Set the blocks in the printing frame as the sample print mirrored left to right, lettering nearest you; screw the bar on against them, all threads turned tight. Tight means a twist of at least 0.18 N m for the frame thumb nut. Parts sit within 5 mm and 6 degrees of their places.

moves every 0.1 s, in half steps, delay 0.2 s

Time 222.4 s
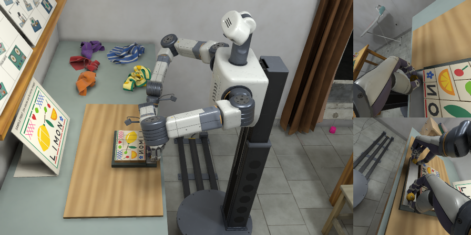C538 R491797598501600500482500402016t507531623i524560625m507564625r490540560l479539555e509724699 L493797556500600500456500590012t525466623i524438625m505439624r490460559l479460554e496718508

R500500500500500500500t513512497l500501498 Lt486483494i499510497m501506498
Ri498494498r500501499 Lt485483493r499499499l500499499
Rl500501499 Ll500499499
Rt504512497m499492497r499501499 Lt485483493r499498499
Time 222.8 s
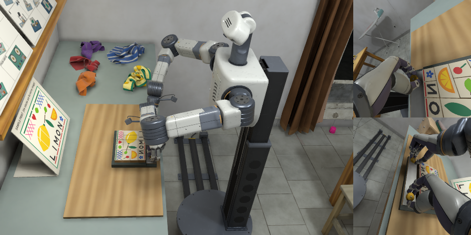C538 R490797598501600500481500402018t512529624i525561626m506564625r490541557l478541552e509724699 L493797556500600500457500590014t524466623i523437625m505437624r490459557l479459552e496718508

R500500500500500500500
hold
Rt502512497i499496499r500502499
hold
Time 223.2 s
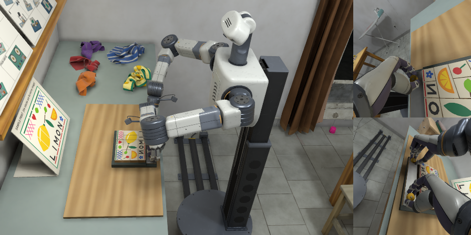C538 R491797598501600500481500402017t518530624i524560625m506564625r490542556l478541551e509725699 L493797556500600500457500590014t522467624i524438625m505436625r490458556l478458551e496718508

hold
R498500502500504500500t501507498i499498499m500496498r500499500 L504500502500504500500t494491497i499505498m501504498
R496498502500508502500t500501500i500499500m500499500 L504498502500506500500t499499500i500501500m500501500
Rt500498500i500502500m500502500 Lt500502500i500498500m500498500
R496496502t501496500i500504500m500504500 L502496500t498504500i500496500m500496500
